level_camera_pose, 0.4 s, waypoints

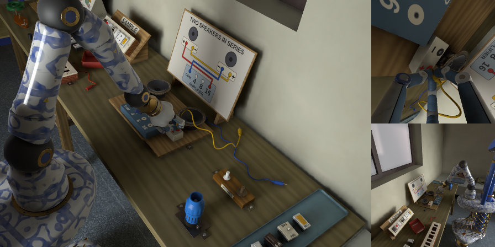R 30 782 892, 50 77 39, 60 -63 49, 7, tips 0 -10 145, 11 4 145, -12 4 145. Base. Camera 850, 5 65 76, 100 -8 0
R507695473550577539560437549007t500500500i500500500m500500500 B500500500

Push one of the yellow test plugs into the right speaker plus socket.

R507698473548579538561438549000t500498502i487496494m513497494
